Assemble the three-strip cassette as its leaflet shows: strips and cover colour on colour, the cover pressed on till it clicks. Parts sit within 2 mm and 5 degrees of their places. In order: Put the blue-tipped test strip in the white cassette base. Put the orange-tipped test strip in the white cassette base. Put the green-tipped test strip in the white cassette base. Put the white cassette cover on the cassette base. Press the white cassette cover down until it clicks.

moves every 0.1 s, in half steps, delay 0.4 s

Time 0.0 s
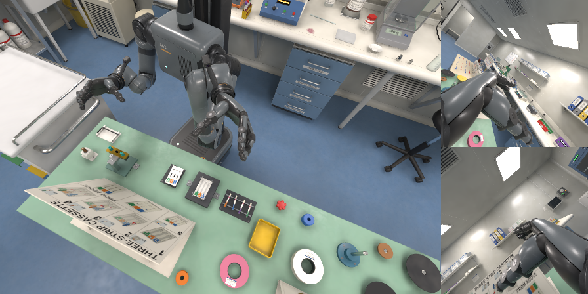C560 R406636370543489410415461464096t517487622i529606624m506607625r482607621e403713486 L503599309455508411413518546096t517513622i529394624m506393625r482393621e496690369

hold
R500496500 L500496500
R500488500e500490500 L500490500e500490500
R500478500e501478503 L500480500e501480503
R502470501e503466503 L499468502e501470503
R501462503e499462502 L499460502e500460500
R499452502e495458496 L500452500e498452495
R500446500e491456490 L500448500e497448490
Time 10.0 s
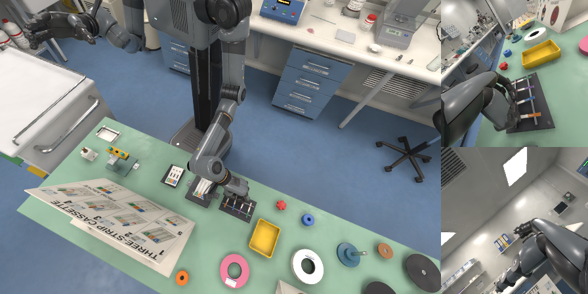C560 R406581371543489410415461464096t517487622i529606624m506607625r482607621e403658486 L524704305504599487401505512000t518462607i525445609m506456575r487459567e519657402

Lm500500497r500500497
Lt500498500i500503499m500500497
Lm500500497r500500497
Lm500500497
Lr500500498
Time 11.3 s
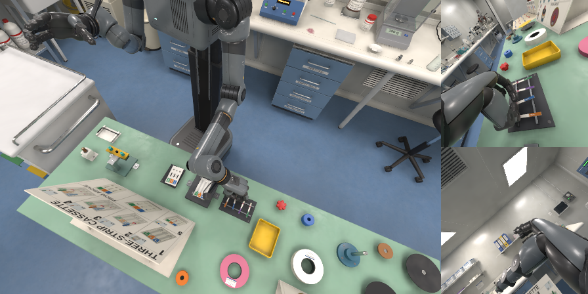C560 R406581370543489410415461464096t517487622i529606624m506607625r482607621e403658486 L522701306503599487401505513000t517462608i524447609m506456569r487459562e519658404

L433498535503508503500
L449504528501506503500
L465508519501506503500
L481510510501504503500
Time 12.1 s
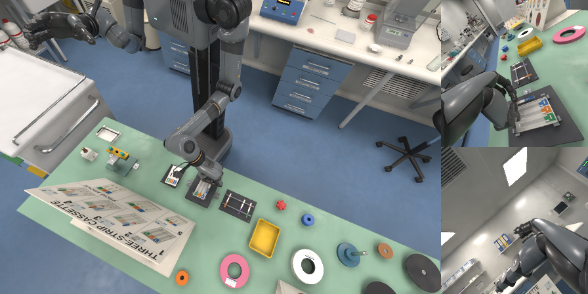C560 R406581370543489410415461464096t517487622i529606624m506607625r482607621e403658486 L498698319498599489403501523000t517462608i524447609m506456569r487459562e515659411

L497502492500502500500
L495506490
L495510490
L497514492
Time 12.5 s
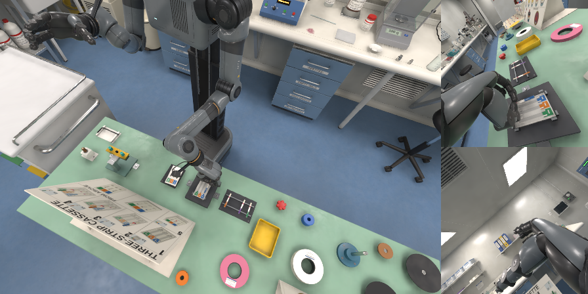C560 R406581370543489410415461464096t517487622i529606624m506607625r482607621e403658486 L497699319498599489403500523000t517462608i524447609m506456569r487459562e515659411

L497512497498502499500
L498508499
L500504500
L500502500
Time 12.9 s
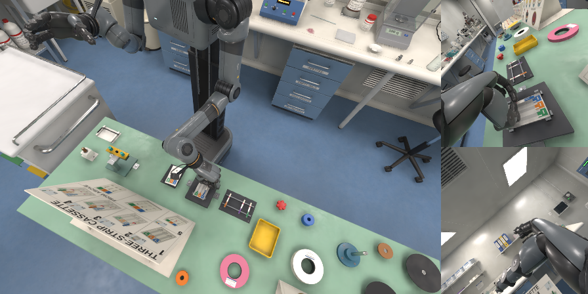C560 R406581370543489410415461464096t517487622i529606624m506607625r482607621e403658486 L496701317498599489403500524000t517462608i524447609m506456569r487459562e514659409

hold
hold
Lt500499499i500501499
Lt500500499i500501500
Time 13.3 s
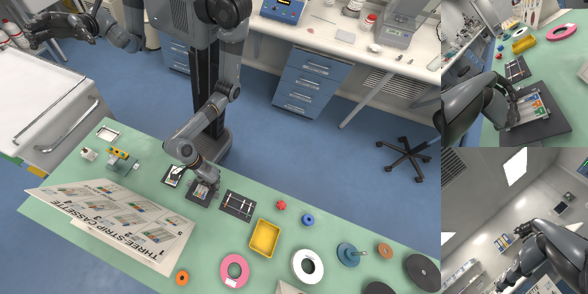C560 R406581370543489410415461464096t517487622i529606624m506607625r482607621e403658486 L496702317498599488403501525000t517462608i524447609m506456569r487459562e514659409

Lt500501500i500499500
Lt500502500i500498500
Lt500503500i500497500
Lt500504500i500496500
Lt500502500
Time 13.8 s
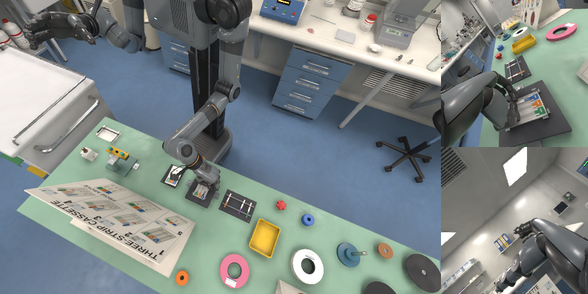C560 R406581370543489410415461464096t517487622i529606624m506607625r482607621e403658486 L496702317498599488403501525000t517463607i524447609m506456569r487459562e514659409

Li500497500m500500501r500500501
Lm500500503r500500503
hold
L502496501
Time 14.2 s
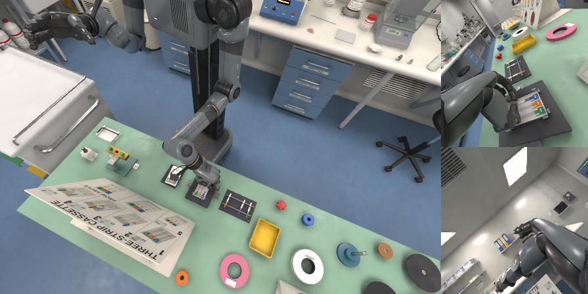C560 R406581370543489410415461464096t517487622i529606624m506607625r482607621e403658486 L496702317498599488403501525000t517466607i525443609m506456569r487459562e514659409

L504488500m500500501
L517482496m500500502r500500501
L535480492r500500502
L557484485499502497500m500500502
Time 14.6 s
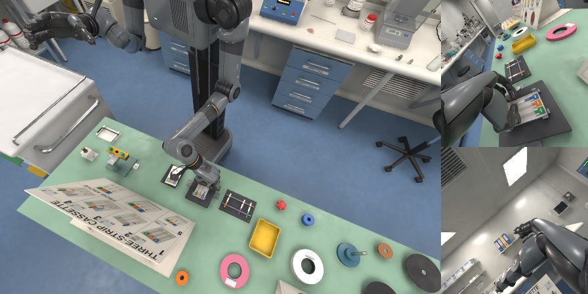C560 R406581370543489410415461464096t517487622i529606624m506607625r482607621e403658486 L496702317498599488403501525001t517466607i525441609m506456572r487459564e514659409

L578492480500502496500
L582500480500502496500e548496499
L572508485499502497500
L552512488499502497500
